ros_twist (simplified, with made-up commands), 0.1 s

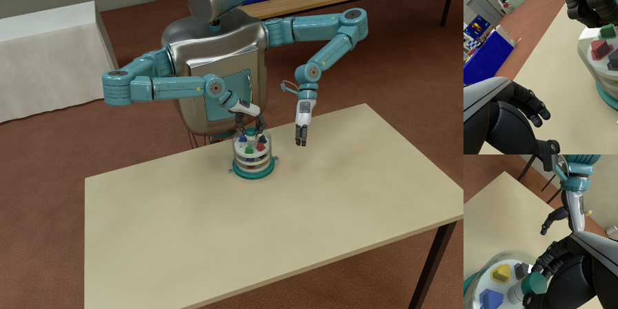R 413 -25 160, 0 0 -100, 38 92 -1, 25, tips 14 26 124, 24 67 125, 6 66 124. L 484 135 111, 0 0 -100, -85 53 0, 29, tips 15 -24 124, 24 -69 125, 7 -69 125. Base. Camera 1399 -414 941, -74 23 -64, 38 92 -10

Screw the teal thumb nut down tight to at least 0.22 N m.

right_twist: {linear: {x: -0.001, y: -0.001, z: -0.005}, angular: {x: 0.01, y: 0.00, z: -1.49}}
right_gripper: {position: 0.011}
right_thumb: {thumb_x: 0.000, thumb_y: 0.000, thumb_z: 0.000}
right_index: {index_x: 0.000, index_y: 0.000, index_z: 0.000}
right_middle: {middle_x: 0.000, middle_y: 0.000, middle_z: 0.000}
left_twist: {linear: {x: 0.000, y: 0.000, z: 0.000}, angular: {x: 0.00, y: 0.00, z: 0.00}}
left_gripper: {position: 0.030}
left_thumb: {thumb_x: 0.000, thumb_y: 0.000, thumb_z: 0.000}
left_index: {index_x: 0.000, index_y: 0.000, index_z: 0.000}
left_middle: {middle_x: 0.000, middle_y: 0.000, middle_z: 0.000}
cmd_vel: {linear: {x: 0.000, y: 0.000}, angular: {z: 0.00}}
